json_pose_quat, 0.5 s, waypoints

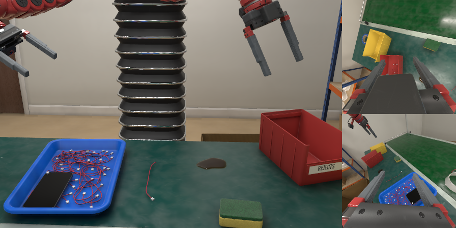R 689 -199 324, 34 83 -43, 82 -49 -30, 80. L 717 393 335, 25 42 -87, 40 -87 -30, 80. Camera 1528 174 524, -93 -5 -37, -5 100 0
{"right": {"position": [0.689, -0.199, 0.324], "rotation": [0.368, -0.773, -0.344, -0.386], "gripper": 0.080}, "left": {"position": [0.717, 0.393, 0.335], "rotation": [0.189, -0.952, -0.176, -0.167], "gripper": 0.080}}

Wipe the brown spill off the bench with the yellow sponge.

{"right": {"position": [0.689, -0.199, 0.334], "rotation": [0.369, -0.773, -0.344, -0.386]}, "left": {"position": [0.792, 0.296, 0.265], "rotation": [0.122, -0.927, -0.229, -0.270]}}
